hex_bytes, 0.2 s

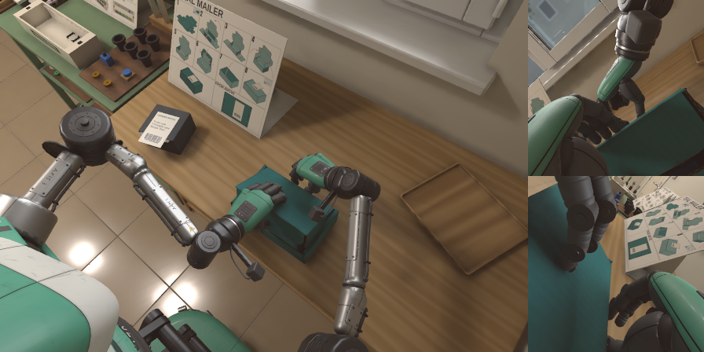R 25 810 447, -16 97 18, -64 -24 73, 17, tips 15 31 124, 24 62 125, 6 63 125, -10 40 66, -21 39 60. L -49 760 352, 27 89 36, -56 45 -70, 52, tips 15 -14 124, 20 -80 125, 4 -81 125, -12 -81 122, -27 -83 109. Base. Camera 870, -8 86 51, 100 9 0

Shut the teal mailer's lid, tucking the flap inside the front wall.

800800800800800800D3680080080080080080080080080080080080080080080080282383188D8018067F9800800800800800800800800800800800800800800800800800800
